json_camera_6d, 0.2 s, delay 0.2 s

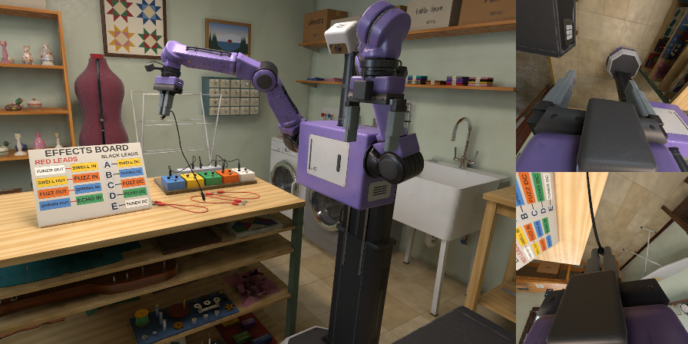R -336 -215 1221, -17 99 -1, 88 15 -45, 11. L 224 -64 682, -3 96 26, -51 -24 83, 94. Base. Camera 1413, 3 -96 -26
{"right": {"position": [-0.336, -0.215, 1.221], "rotation": [0.439, 0.080, 0.895, 0.882, 0.150, -0.446], "gripper": 0.011}, "left": {"position": [0.224, -0.064, 0.682], "rotation": [-0.860, 0.104, -0.500, -0.510, -0.241, 0.826], "gripper": 0.094}, "base": [0.000, 0.000, 0.000]}

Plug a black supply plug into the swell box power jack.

{"right": {"position": [-0.338, -0.214, 1.220], "rotation": [0.439, 0.078, 0.895, 0.883, 0.149, -0.446], "gripper": 0.000}, "left": {"position": [0.222, -0.063, 0.682], "rotation": [-0.859, 0.107, -0.500, -0.510, -0.241, 0.826], "gripper": 0.094}, "base": [-0.072, 0.000, 0.000]}
